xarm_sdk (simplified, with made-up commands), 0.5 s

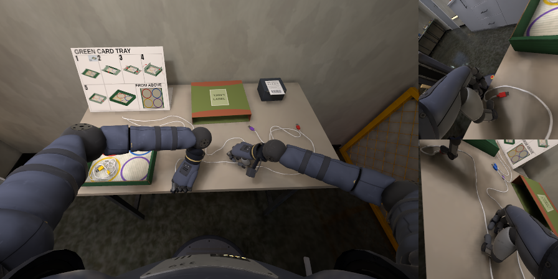R 474 -119 796, 1 1 -100, 65 76 1, 3, tips 17 34 106, 18 60 108, 6 44 75, -10 40 66, -21 39 59. L 375 98 814, 0 0 -100, 83 -56 0, 20, tips 16 -22 106, 17 -71 107, 6 -43 73, -10 -40 66, -21 -39 59. Base. Head 0 54. Camera 122 0 1461, 58 0 -81, 0 -100 0
right.set_servo_cartesian([473.8, -119.3, 796.0, 179.5, 0.1, 139.7])
right.set_gripper_position(27)
right.move_thumb(17.2, 33.9, 106.2)
right.move_index(18.1, 59.9, 108.0)
right.move_middle(6.3, 44.0, 74.5)
right.move_ring(-9.6, 40.2, 66.4)
right.move_little(-21.3, 39.2, 59.2)
left.set_servo_cartesian([374.8, 98.2, 813.7, 180.0, 0.0, 56.3])
left.set_gripper_position(173)
left.move_thumb(16.3, -22.4, 106.0)
left.move_index(16.9, -70.6, 107.1)
left.move_middle(6.3, -43.2, 73.5)
left.move_ring(-9.8, -40.4, 65.5)
left.move_little(-21.1, -39.0, 58.7)
base.move(0.0, 0.0, 0.0)
head.move(0.0, 54.3)

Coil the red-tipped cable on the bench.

right.set_servo_cartesian([473.7, -119.9, 793.4, 179.8, 0.2, 139.7])
right.set_gripper_position(37)
right.move_thumb(17.0, 34.6, 106.3)
right.move_index(17.2, 61.8, 109.4)
right.move_middle(6.2, 43.5, 74.0)
right.move_ring(-9.6, 40.3, 65.9)
right.move_little(-21.4, 39.2, 58.7)
left.set_servo_cartesian([375.6, 98.6, 798.8, 180.1, 0.0, 56.6])
left.set_gripper_position(180)
left.move_thumb(16.4, -22.8, 105.8)
left.move_index(16.8, -71.9, 107.4)
left.move_middle(6.5, -43.3, 74.8)
left.move_ring(-9.9, -40.0, 66.6)
left.move_little(-21.0, -39.0, 59.7)
